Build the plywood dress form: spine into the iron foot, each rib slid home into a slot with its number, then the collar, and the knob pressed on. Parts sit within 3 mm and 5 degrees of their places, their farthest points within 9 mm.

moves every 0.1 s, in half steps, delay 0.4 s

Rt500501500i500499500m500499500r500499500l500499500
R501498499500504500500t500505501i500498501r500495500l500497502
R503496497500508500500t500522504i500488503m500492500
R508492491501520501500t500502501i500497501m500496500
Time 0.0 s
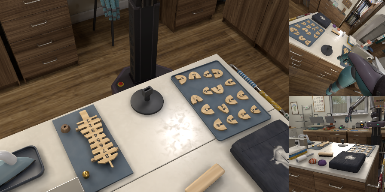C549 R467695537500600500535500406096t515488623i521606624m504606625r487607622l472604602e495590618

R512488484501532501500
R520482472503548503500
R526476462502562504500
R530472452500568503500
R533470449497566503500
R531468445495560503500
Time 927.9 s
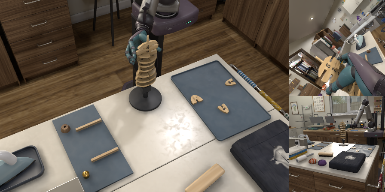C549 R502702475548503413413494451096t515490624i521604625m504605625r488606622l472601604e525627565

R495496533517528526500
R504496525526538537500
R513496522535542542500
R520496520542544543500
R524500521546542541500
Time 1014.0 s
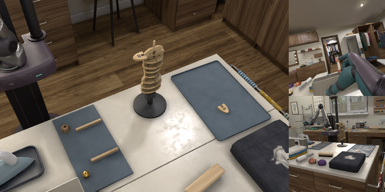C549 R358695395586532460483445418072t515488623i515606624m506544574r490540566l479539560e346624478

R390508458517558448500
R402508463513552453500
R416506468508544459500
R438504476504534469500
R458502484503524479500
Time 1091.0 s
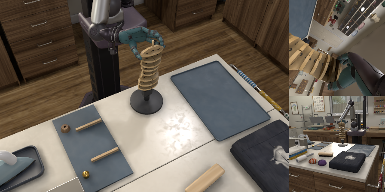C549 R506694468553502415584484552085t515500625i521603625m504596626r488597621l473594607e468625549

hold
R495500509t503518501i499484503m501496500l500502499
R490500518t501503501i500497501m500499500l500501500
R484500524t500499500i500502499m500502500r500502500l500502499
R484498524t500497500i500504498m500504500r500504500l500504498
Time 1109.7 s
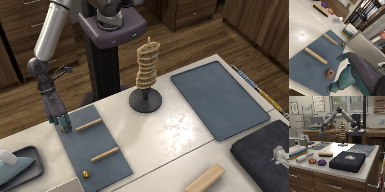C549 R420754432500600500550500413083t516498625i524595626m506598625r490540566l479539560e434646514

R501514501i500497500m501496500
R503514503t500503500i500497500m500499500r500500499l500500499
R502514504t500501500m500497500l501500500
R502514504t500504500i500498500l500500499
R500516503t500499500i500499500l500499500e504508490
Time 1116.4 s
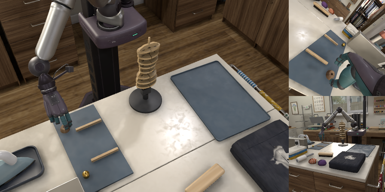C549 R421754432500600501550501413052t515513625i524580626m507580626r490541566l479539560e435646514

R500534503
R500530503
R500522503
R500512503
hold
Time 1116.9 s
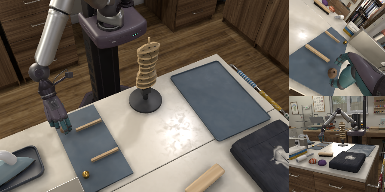C549 R420761432500600500550500413052t515513625i524580626m507580626r490541566l479539560e431650511

Rt500503500i500497500m500497500
Rt500505500i500495500m500494500
Rt500505500i500495500
Rt500505500i500494500m500494500
Rt500504500i500494500m500494500
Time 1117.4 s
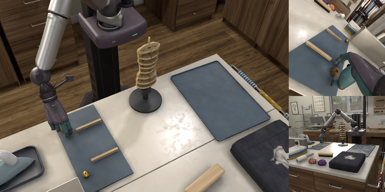C549 R420766432500600500550500413051t515513625i524580626m507580626r490541566l479539560e430652510

Rt500504500i500494500m500494500
Rt500505500i500493500m500494500
Rt500505500i500493500m500494500
Rt500501500i500493500m500499500
Rt500503499i500498499m500498499
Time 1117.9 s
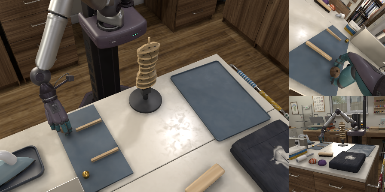C549 R420766432500600500550500413037t515520625i524572626m507572626r490541566l479539560e429652510

Rt501509498i499497498m499496498r500500498l500500498
Rt501510498r500500497
Rr500500497l501500497
Rr500500497
Rr500500497l501501497
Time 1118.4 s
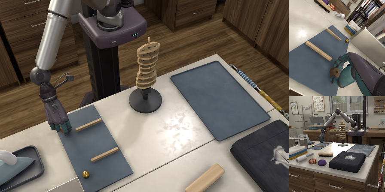C549 R420766432500600500550500413030t515520625i524564626m507567626r490541566l479539560e430652510

Rr500500497
hold
Rr500501498l500501498
hold
hold
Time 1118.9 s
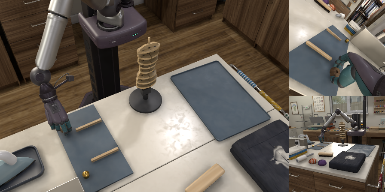C549 R420766432500600500550500413029t515522624i524565625m506567625r490540562l479539556e430652510

R500496503
R500492503
R500488503
R500482503
R500480503
R500478503
R501478501
R501480501
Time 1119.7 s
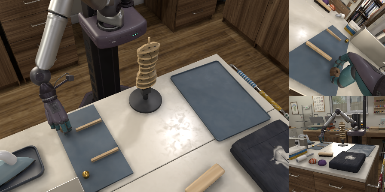C549 R420765432500600500550500413029t515522624i524565625m506567625r491541559l479541553e430652510

Rt499508499r499501499
hold
hold
hold
R500486503
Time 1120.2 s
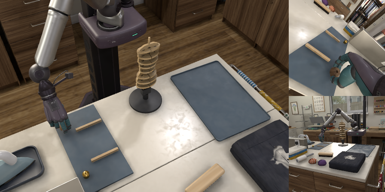C549 R420762432500600500550500413029t515522624i524565625m506567625r491541559l479541553e431650511

R502476504
R503458505
R507444507
R523432510
R539424516501500501500
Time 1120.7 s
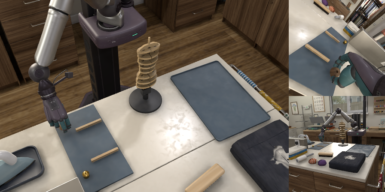C549 R420761432500600500550500413029t514522625i524565625m506567625r490542558l479541553e431649512

R555420523e559448542
R564416525503500503500
R566414525503500503500t502508499
R566410525504500504500
R564408525
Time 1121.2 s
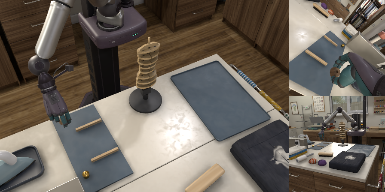C549 R421752432500600500550500413029t514522625i524565625m506567625r490542558l479541553e435644516

R559406524504502504500
R559406524
R557406524504502504500
R558404525
R557406527
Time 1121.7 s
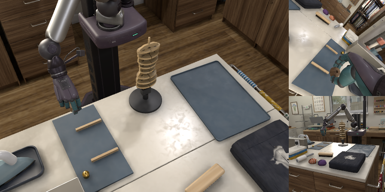C549 R434735437498600502550503413029t515522625i524565625m506567625r490542558l479541553e447634526

R560408529501502501500
R561410531
R564412533501500501500t500508498m501496499
R566416535501500501500
R569420537
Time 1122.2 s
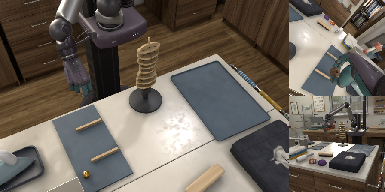C549 R444719440496600504549506413029t515522625i524565625m506567625r490542558l479541553e455628538

R572422540
R575426543
R576430544499500499500
R579434547
R580438545497500497500
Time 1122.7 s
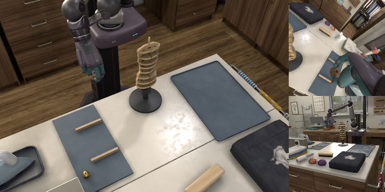C549 R458700447495600505548507413029t515522624i524565625m507568626r490542558l479541553e459624550

R583442548
R585444549498498496500
R586448551498498496500
R586452551
R588458552496498496500
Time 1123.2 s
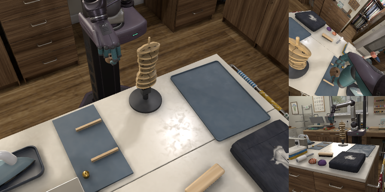C549 R473687454495600504548506413029t515522624i524565625m507568626r490542558l479541553e460622562

R589464553
R589472553496498496500
R585480549
R567492539498500496500
R547502529498500496500
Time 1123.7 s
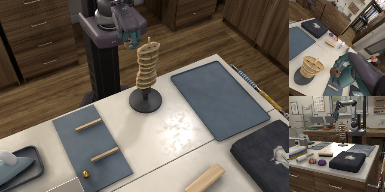C549 R489678464497600503549504413029t515522624i524565625m507568626r490542558l479541553e458622571

R524506516
R512506508
R503502503
hold
hold
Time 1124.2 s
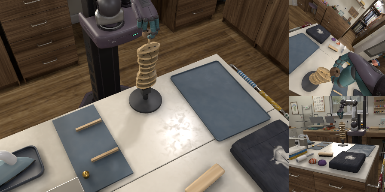C549 R505674472499600501550501413029t515522624i524565625m507568626r490542558l479541553e457622576

hold
hold
R496500499
R494500497499500501500
hold
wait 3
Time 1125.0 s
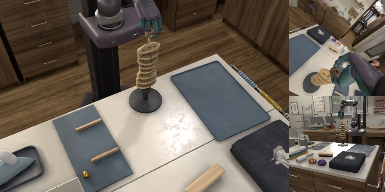C549 R506675473500600500550500413029t515522624i524565625m507568626r490542558l479541553e456622577

R497502500
R497504497500500503500
R497508495
R497512495499500504500
R498514496500500503500
R499516499
R499516501
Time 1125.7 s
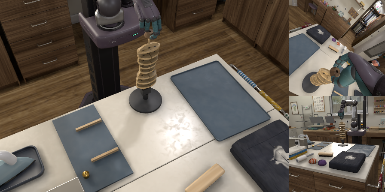C549 R506675472499600500550500413029t515522624i524565625m507568626r490542558l479541553e456622577

R499516501
R497514500
R497514500t502508499i500497500m499495498
R496516502
R496516502
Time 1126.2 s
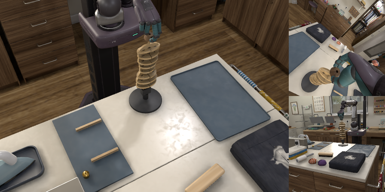C549 R506678471497600500550501413029t515522624i524565625m507568626r490542558l479541553e457622575

R497516503
R499514501
R499516501
R499516501
R497514500
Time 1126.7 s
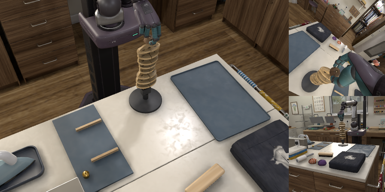C549 R505681471497600500550501413029t516522625i524565626m506567625r490542558l479541553e457622575

Rt499508499
hold
hold
Rt500506499m500497499
Rt500502500i500499500m500499500
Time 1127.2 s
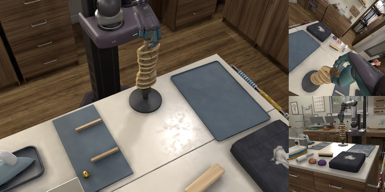C549 R505684472497600500550501413029t516523625i524565626m506567625r490542558l479541553e457622575

Rt500499500i500501500m500501500
Rt500497500i500503500m500503500
Rt500495500i500505500m500505500
Rt500492500i500512500m500509500r500499503l500499502
Rt500496500i500510500m500507500r500499505l501498503
Rt500499499i499506499l501498503
Rr500499504l501499503
Rt500501500r500499503l500500502
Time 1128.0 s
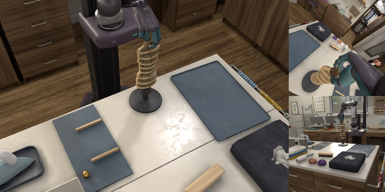C549 R505685471497600500550501413038t515518625i524570626m506572625r490542558l479541553e457622575

Rr500500502l500500502
Ri500499500r500500501
Rr500500501l500500501
Rl500500501
hold
hold
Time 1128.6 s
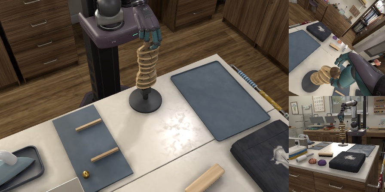C549 R505685471497600500550501413047t515516624i523578625m506577625r490540565l479539558e457622575

R499490501
R499476501t500501500i500501500
R499452501t500505499i500498500m500498499r500500499l500501499
R499432499t500503500i500497500m500497500r500501500l500501500
R492426490500502500500t500504499i500498500m500498500r500500499
R486432477503508500500t499499500i500501500m500501500r500500501
R472458453506520500500t500504500i500499500m500499500r500500499l501500500
R459488431507532498500t500499500i500501500m500501500r500500501
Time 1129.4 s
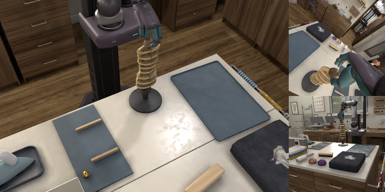C549 R505681472497600500550501413043t516519624i523576625m506576625r490540566l478539559e457622575

R444526407505542497500t500503500i500498500m500498500r500500499
R433556392503546497500t500498500i500499500m500499500r500500501
R426578382501544499500
R423590382499538499500
R423596382499530499500
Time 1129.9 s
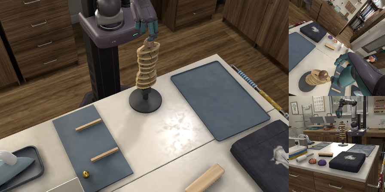C549 R502672465498600503540503409039t515521624i523575625m506575625r490540566l479540559e458622571

R423600385497524500500
R424604387497520500500
R423604388496518499500
R425606389496514499500
R425606389496512499500
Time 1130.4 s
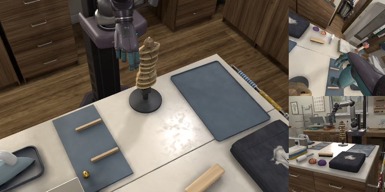C549 R488687442500600504516504401039t515520624i523574625m506574625r490540566l479539559e463623555

R425608389497510500500
R426610391496510502500
R428612392
R429612393496506502500
R430614392497504500500
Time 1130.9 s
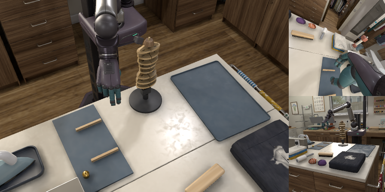C549 R474707420501600503505502400040t515520624i523574625m506574625r490540566l479539559e464629534

R432614393497504500500
R432614396
R437612403497502500500
R444604415
R454590432
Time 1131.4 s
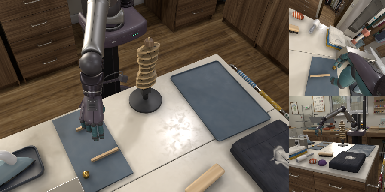C549 R460728399500600501501501400040t515520624i523574625m506574625r490540566l479539559e461644511

R468570452
R480550471
R491528486
hold
hold
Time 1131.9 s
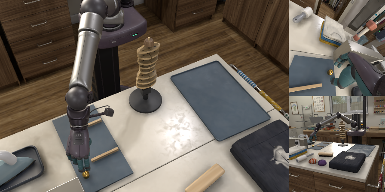C549 R449749382500600501500501400040t515520624i523574625m506574625r490540566l479539559e454666494

hold
hold
hold
hold
R502498504
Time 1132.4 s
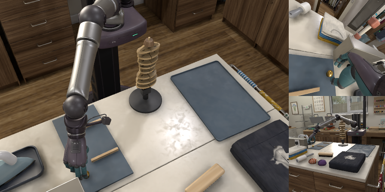C549 R447754379500600500500500400040t515520624i523574625m506574625r490540566l479539559e452673490

R504498504
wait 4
R500504503
R500512503
R500524503
R500536503
R500542503
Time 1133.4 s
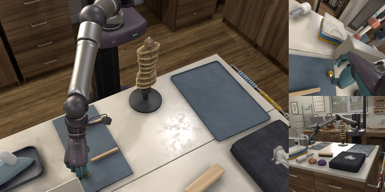C549 R448754379500600500500500400040t515520624i523574625m506574625r490540566l479539559e452673490

R500546503
R502540504
R502532504
hold
R500508503
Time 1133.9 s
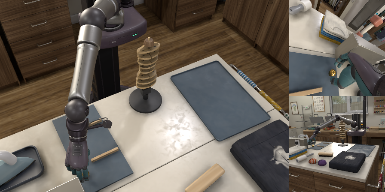C549 R448759379500600500500500400040t515520624i523574625m506574625r490540566l479539559e452675489

hold
Rt500504500i500496500m500496500
hold
Rt500504500i500496500m500496500
Rt500504500i500496500m500496500
